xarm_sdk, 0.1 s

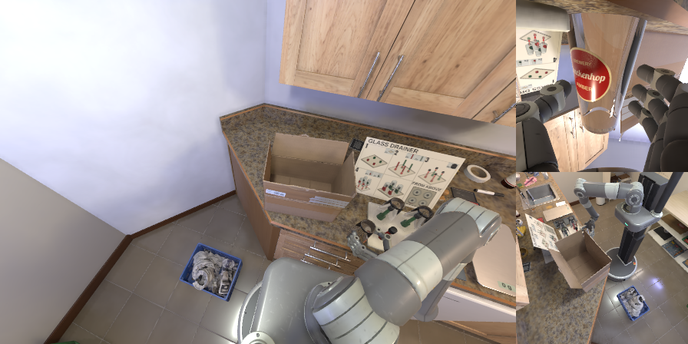R 422 -185 1002, 78 63 -5, -63 78 0, 89, tips 0 -57 176, 30 56 178, 0 55 178, -30 55 178. Base. Camera 10 176 1849, 57 17 -80, 29 -96 0
arm.set_servo_cartesian([422.4, -184.7, 1002.4, -174.4, 87.4, -135.5])
arm.set_gripper_position(497)
arm.move_thumb(0.0, -57.1, 175.9)
arm.move_index(30.3, 56.1, 178.1)
arm.move_middle(0.0, 55.2, 178.2)
arm.move_ring(-30.3, 54.8, 178.2)
base.move(0.0, 0.0, 0.0)

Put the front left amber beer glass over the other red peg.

arm.set_servo_cartesian([423.9, -183.8, 1016.1, -178.4, 72.8, -139.5])
arm.set_gripper_position(502)
arm.move_thumb(0.0, -58.2, 175.9)
arm.move_index(30.3, 56.3, 178.1)
arm.move_middle(0.0, 56.1, 178.2)
arm.move_ring(-30.3, 55.3, 178.2)
base.move(0.0, 0.1, 0.0)
